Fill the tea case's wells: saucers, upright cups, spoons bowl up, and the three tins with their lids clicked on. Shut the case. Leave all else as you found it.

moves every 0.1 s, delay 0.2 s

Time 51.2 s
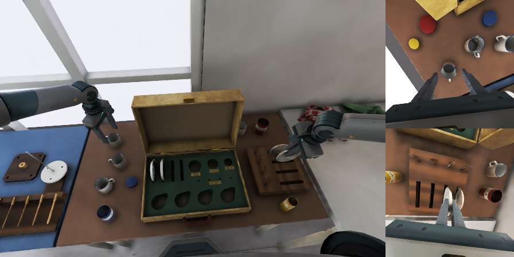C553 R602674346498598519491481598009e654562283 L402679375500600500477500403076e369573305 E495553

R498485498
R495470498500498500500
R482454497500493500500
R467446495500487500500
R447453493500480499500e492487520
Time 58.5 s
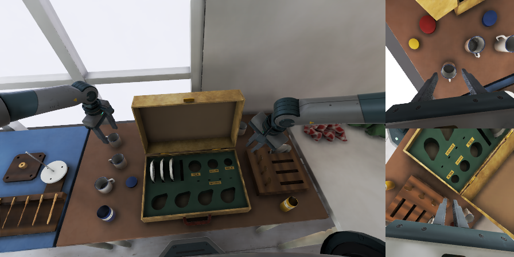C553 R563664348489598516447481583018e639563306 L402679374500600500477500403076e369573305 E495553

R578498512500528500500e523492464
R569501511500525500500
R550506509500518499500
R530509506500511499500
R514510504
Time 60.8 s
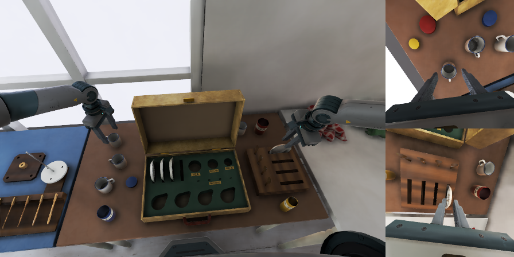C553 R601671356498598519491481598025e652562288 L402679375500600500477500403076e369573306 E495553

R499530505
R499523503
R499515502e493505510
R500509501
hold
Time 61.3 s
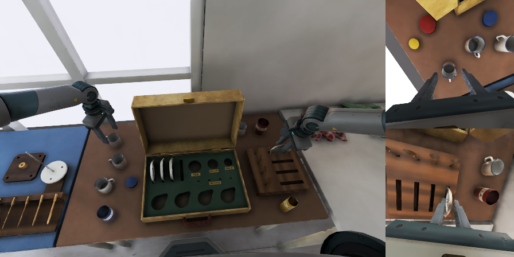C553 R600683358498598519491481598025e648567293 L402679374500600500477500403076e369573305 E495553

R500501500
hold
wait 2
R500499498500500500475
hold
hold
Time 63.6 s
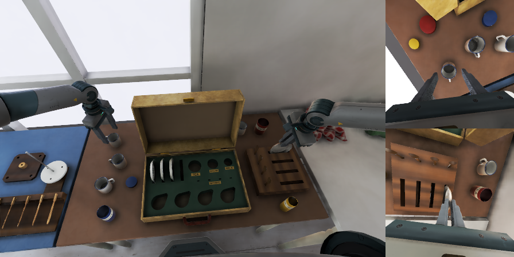C553 R600674358498598519491480598008e650563291 L402679375500600500477500403076e369573305 E495553

R500518498499501500500
R500518498
hold
hold
hold
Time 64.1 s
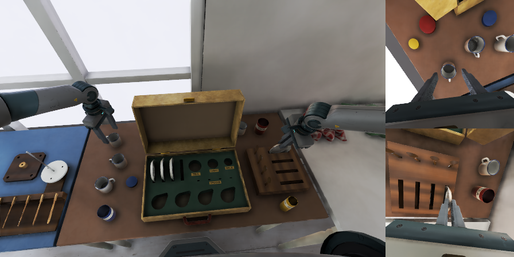C553 R601677359499598520491480598009e650565292 L402679375500600500477500403076e369573306 E495553

R501507500499500500517
hold
hold
hold
R499500497
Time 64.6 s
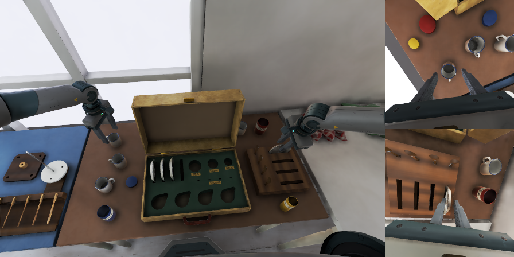C553 R600679358498598519491481598026e649566292 L402679375500600500477500403076e369573305 E495553

R499504497
R499510498
R500512500
R500511500
hold
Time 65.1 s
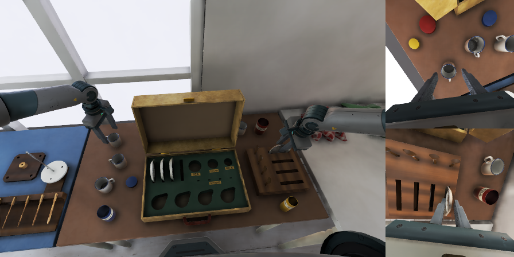C553 R601682358499598519491481598026e648567293 L402679375500600500477500403076e369573305 E495553

hold
hold
hold
hold
R500499499500500500474
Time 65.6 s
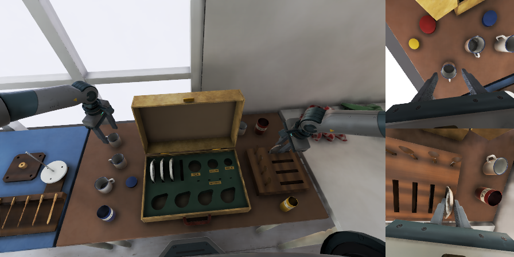C553 R601684358499598519491481598026e648568294 L402679375500600500477500403076e369573305 E495553

hold
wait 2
R499497499
R499488499
R500478500
R500472500
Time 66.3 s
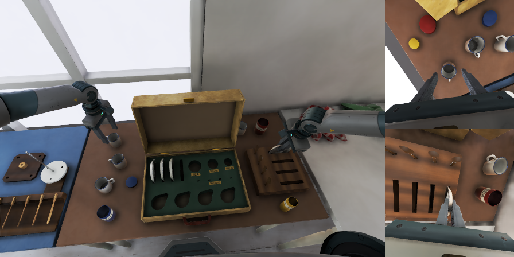C553 R601684358499598519491481598009e648568293 L402679374500600500477500403076e369573305 E495553

R499472500e504488497
R499480500e502489500
R499489499e500493502
Re499499502
hold
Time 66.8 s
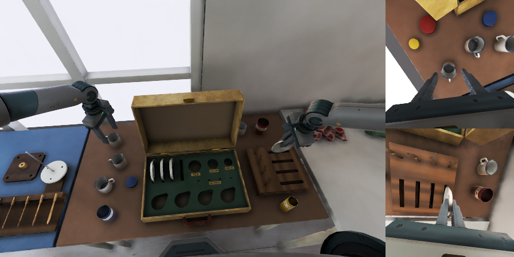C553 R601674359498598519491481598009e650563291 L402679375500600500477500403076e369573305 E495553

hold
hold
R499485498
R496470498500499500500
R486451496500495500500
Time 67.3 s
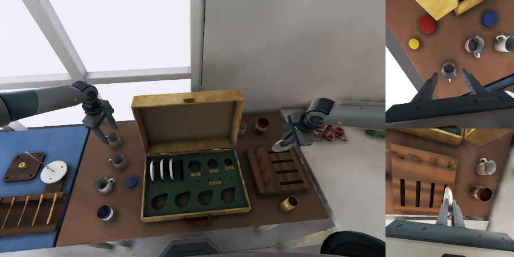C553 R601673358499598519491481598009e650563291 L402679374500600500477500403076e369573305 E495553

R473442494500491500500
R454451489500484500500e495485511
R436469486500478500500e485492526
R424488484500473500500e476500538
R419499483500470500500e468507545
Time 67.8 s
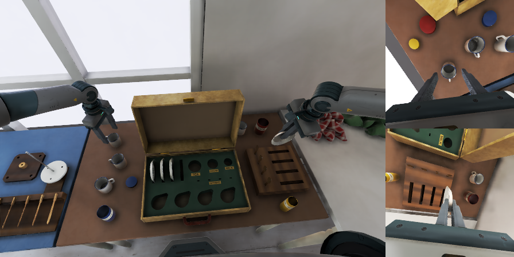C553 R590655356496598519479481596009e652557289 L402679375500600500477500403076e369573306 E495553

R418506481500469500500e463510548
R418509480500468500500e459511549
R418512479500468501500e453514549
R418512480500468501500e448513549
R418513480500467501500
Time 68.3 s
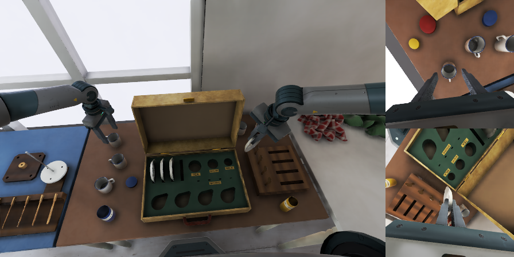C553 R553656349488598515436481574009e636560311 L402679374500600500477500403076e369573305 E495553

R419513480500467501500
R419514480500467501500
R419514479500468501500e430514539
R420513480500468500500e425511536
R421513480500468500500e423510531
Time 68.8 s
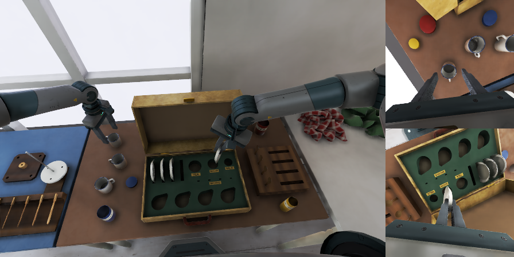C553 R518663341482598507409481536009e610567330 L402679374500600500477500403076e369573305 E495553

R426514481500470501500e426511524
R435515483500473501500
R454515487500481501500
R473515492500488501500
R489513495
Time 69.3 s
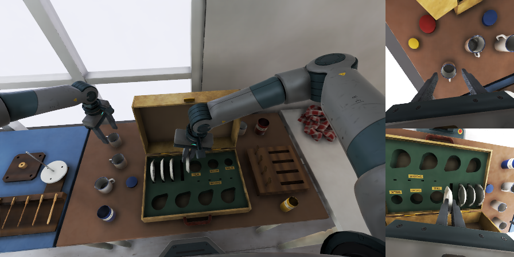C553 R489669334481598499402481496009e581571340 L402679374501600500477500403076e370573305 E495553

R497509498
R500505499
hold
hold
hold
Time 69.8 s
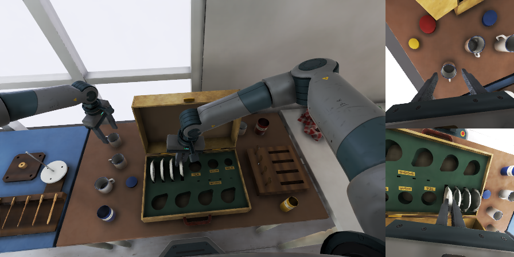C553 R486673333480598498402480491009e577574340 L402679374500600500477500403076e369573305 E495553

hold
hold
hold
R502499499
R503499499
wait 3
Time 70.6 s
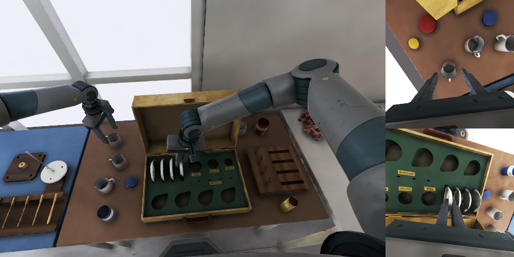C553 R486674333480598498402480492009e577574340 L402679374501600500477500403076e369573305 E495553

hold
R500501499501500500500 L501509500500499501500
R499505499 L502520501
R500511499 L502525501
R500517500 L502523501
R501523499 L501516500501500500500
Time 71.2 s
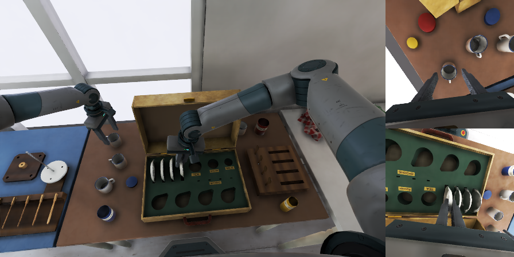C553 R486675333480598499402480491009e577575340 L402685375500600500478500403076e372576306 E495553

R501524499 L501510499
R501518498
L501501499
hold
R501500499
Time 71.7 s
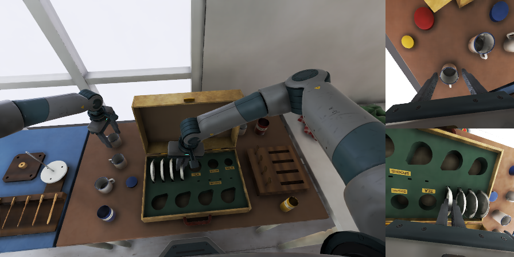C553 R486683333480598499402480491009e576581339 L402690375500600500478500403076e373579306 E495553

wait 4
L502498499
hold
hold
hold
R501499499500500500510
R501499499500500500509
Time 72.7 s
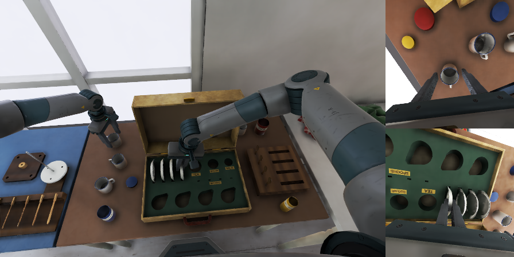C553 R486684333480598499402480491009e576581338 L403690375500600500478500403076e373579306 E495553

hold
hold
R501498499
R503490499
R505479499
R507467500
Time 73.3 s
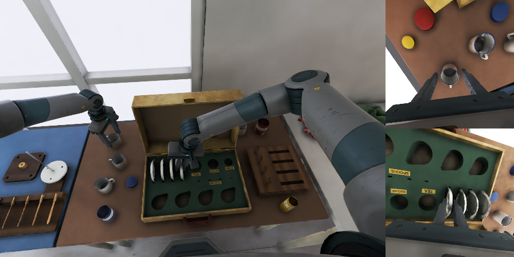C553 R486683333480598499402480491018e576581339 L403690375500600500478500403076e374579306 E495553

R509460500
R509461500
R507468499
R504481499
R503491499e500490502
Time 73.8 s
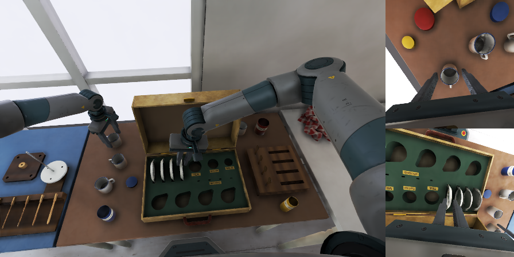C553 R488670333480598499402480491018e580573340 L403690375500600500478500403076e373579306 E495553

Re498496501
R501498499
hold
hold
R501499499500500500540 L501499499500500500460
R501499499500500500540 L501499499500500500460
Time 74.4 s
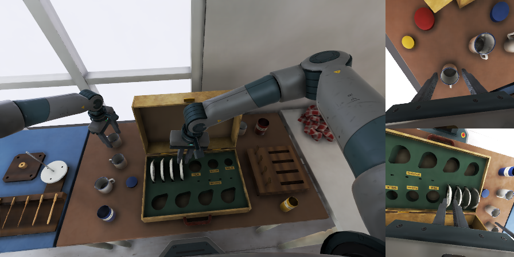C553 R489667333480598498402480491018e581569340 L403690375500600500478500403076e374579306 E495553

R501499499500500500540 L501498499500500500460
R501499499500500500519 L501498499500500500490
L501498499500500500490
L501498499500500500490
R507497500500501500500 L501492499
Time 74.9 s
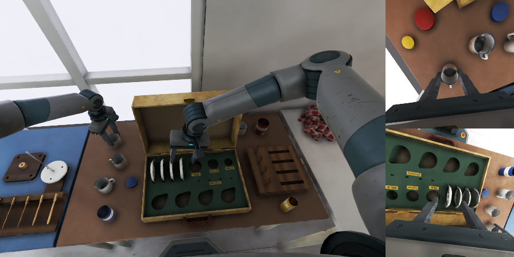C553 R489667333480598498402480491075e581569340 L403690375500600500478500403053e374579306 E495553

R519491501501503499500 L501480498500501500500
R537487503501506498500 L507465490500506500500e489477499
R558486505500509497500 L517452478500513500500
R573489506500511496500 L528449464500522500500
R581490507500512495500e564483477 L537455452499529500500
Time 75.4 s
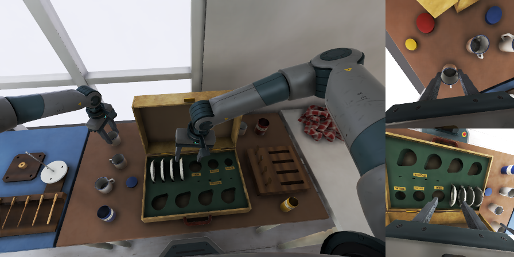C553 R500663334482598500402482497075e591566338 L405681372500600501472501404053e370572305 E495553

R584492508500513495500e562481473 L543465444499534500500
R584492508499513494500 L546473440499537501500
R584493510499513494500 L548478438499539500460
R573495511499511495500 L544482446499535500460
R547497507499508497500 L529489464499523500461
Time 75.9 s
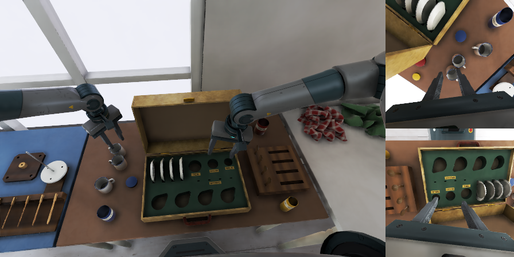C553 R534660339490599502402489515075e618558326 L421665351500600501430501428039e362563300 E495553

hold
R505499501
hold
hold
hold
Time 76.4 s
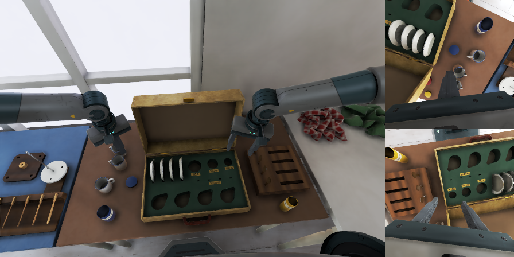C553 R546659341492600502403492522075e626557320 L428663342500600501418500443000e362562301 E495553

R501497499 L499499500500499500540
R502487500 L493500506500495500540
R507477503 L483503514500490500540
R521473512500502499500 L471513525500482500540
R538478522500503499500 L462524532500477500534
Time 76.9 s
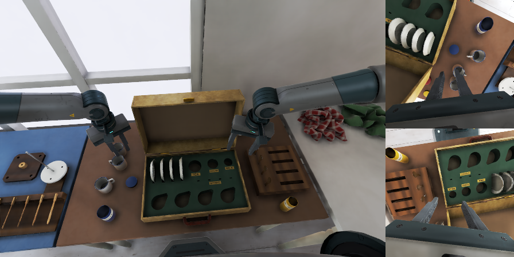C553 R546656341492600502403492522075e627555320 L426663344500600500420500440042e361562300 E495553

R551494531499505498500 L461531533500476500500
R555511538499505498500e517499484 L465532530500479500500
R550524546499506498500e504505496 L477527521501485500500
R541530553500506497500 L487521511
R528532559500507497500 L495515504
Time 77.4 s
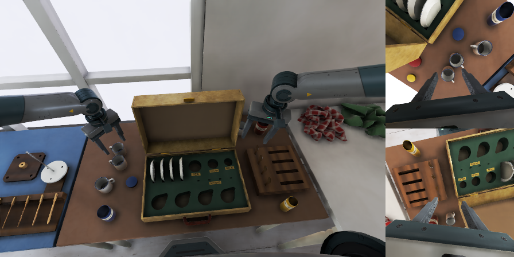C553 R563654353494600501404494528075e635552313 L413674356500600499441499419076e362567300 E495553

R514533563500507497500 L498509500501499500500
R500532565500507497500 L499505499
R489531564500507497500
R477527554
R470524541501504498500
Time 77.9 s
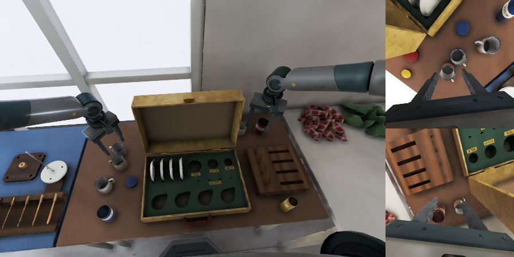C553 R572669381498600499408498538075e621560324 L411679358500600500445500417076e363571300 E495553

R475520524
R484517512
R493513503 L500498499
R497509500
R499505500
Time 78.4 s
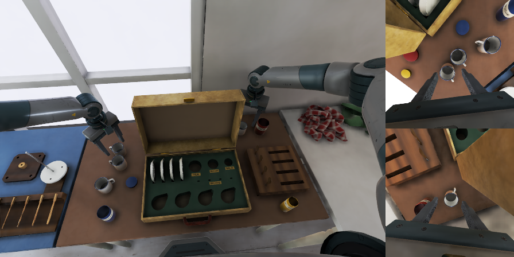C553 R564678392500600500409500541075e607568331 L411679358500600500445500417076e363571299 E495553

hold
hold
hold
R500499498
hold
L501505501
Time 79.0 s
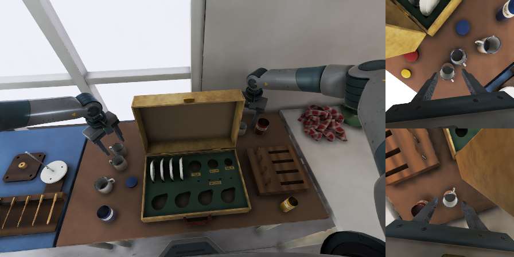C553 R563679393500600500409500541075e606569331 L411679358500600500445500417076e363571300 E495553

L501515506
L501522508
L501524506
L501520503
L500514500
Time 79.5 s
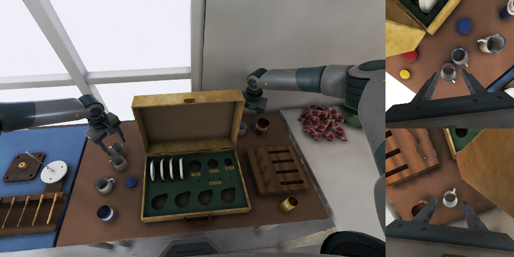C553 R563679393500600500409500541075e606569331 L411683360500600500445500417076e365573301 E495553

L500507500
hold
hold
hold
hold
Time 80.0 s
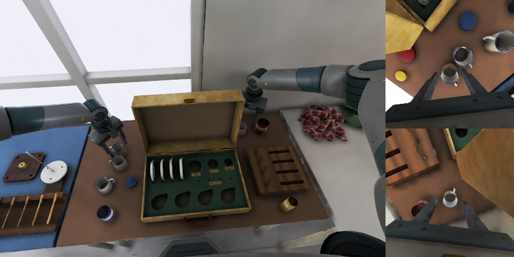C553 R563679392500600500409500541075e606569331 L411690361500600500445500417076e367577302 E495553

hold
L500499498500500500460
L500499498500500500460
L500499499500500500460
L500499499500500500490
L500492499500500500490
L500479499500500501490e499487504
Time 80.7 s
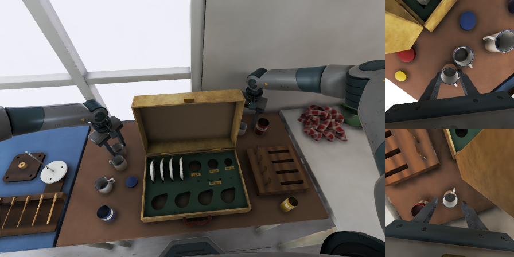C553 R563679392500600500409500541075e606569331 L411690361500600500445500417053e367577302 E495553

L502460498500501501500
L505441495500503500500
L512431487499509500500
L522432475499518500500
L534444462499529500500
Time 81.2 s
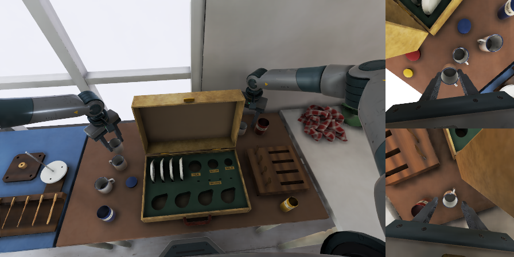C553 R563680392500600500409500541075e606569331 L412673359500600501442500419053e363567300 E495553

L544462450499538500500
L550478443499544500500e504489506
L554489440499547500500e510494512
L555494440499548500500e517498518
L556499441499548500500e525503524
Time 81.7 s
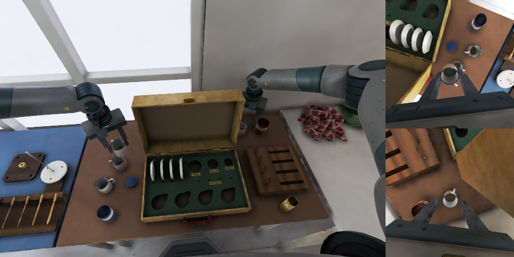C553 R563679393500600500409500541075e606569331 L428657342499600501412500453053e360559299 E495553

L558503445499548500500e533507530
L559508449499547500500e542510535
L561512455499547499500
L562516459499547499500
L563520464499547499500
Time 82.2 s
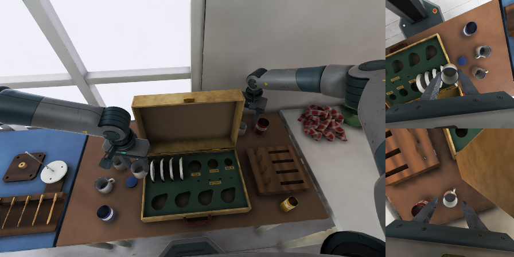C553 R563680393500600500409500541075e606569331 L454659318499600500404499528053e375562313 E495553

L564523468499547500500
L562525471500545500500
L558526474500542500500
L547525479500534499500
L531523486500522499500
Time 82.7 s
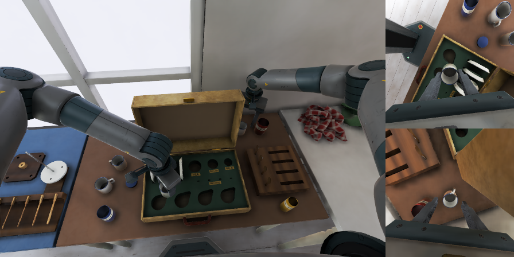C553 R563680392500600500409500541075e606569331 L478668305499600499438500579053e399569325 E495553

L515518492500512499500
L505513496
L501507498
hold
hold
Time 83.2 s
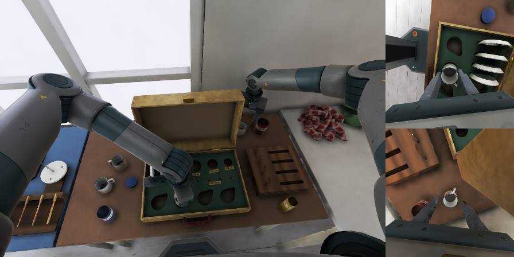C553 R563680392500600500409500541075e606569331 L488677301500600499462500592053e416576328 E495553

hold
L499499499
hold
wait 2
L498500499
hold
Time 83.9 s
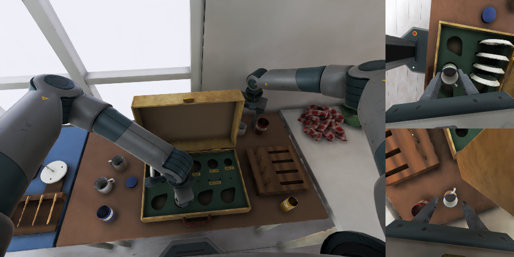C553 R563680392500600500409500541075e606569331 L488677301500600500462500592053e416577328 E495553

L498500499
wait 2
L498501499
L497505499
L498511499
L498517499
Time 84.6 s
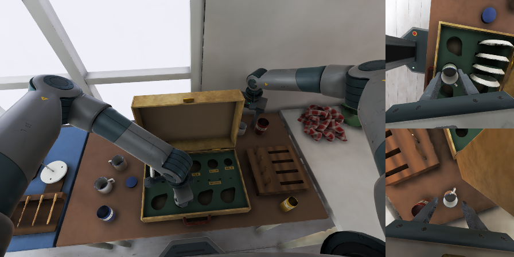C553 R563680392500600500409500541075e606569331 L488678301500600500462500592053e415577328 E495553

L499523499
L499525499
L499518499
L499509499
hold
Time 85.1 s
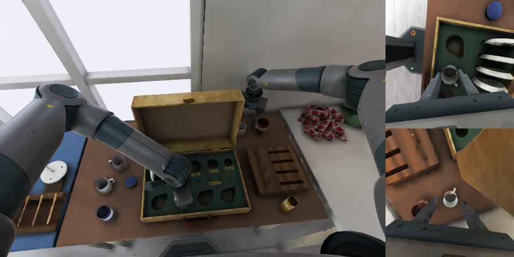C553 R563680392500600500409500541075e606569331 L488687301500600499461500592053e416583326 E495553

hold
hold
L499500499501500500511
hold
hold
hold
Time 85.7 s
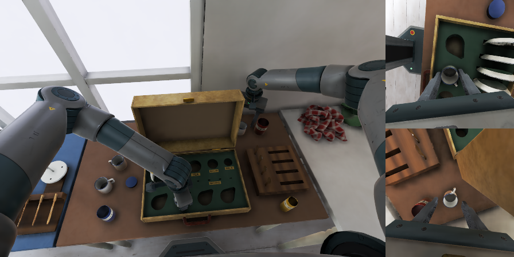C553 R563680393500600500409500541075e606569331 L488688301500600500462500592064e416584326 E495553

L500493499
L500482499
L491470501500499500500
L476463503500495500500
L457466506500491500500e452467495
L440475509500487499500e435468485
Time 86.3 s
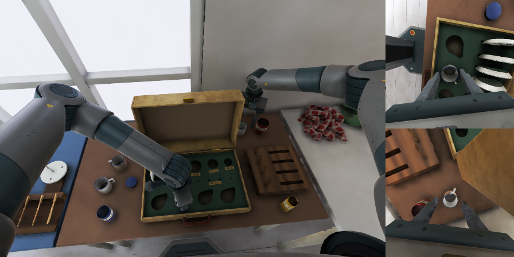C553 R563680392500600500409500541075e606569331 L486682301500600500461499592064e412578327 E495553

L429484512500484500500e424473475
L424491513499483500500e420478465
L422494513499482500500e422479458
L421496513500482500500e426478453
L421496512500482500500e431482447
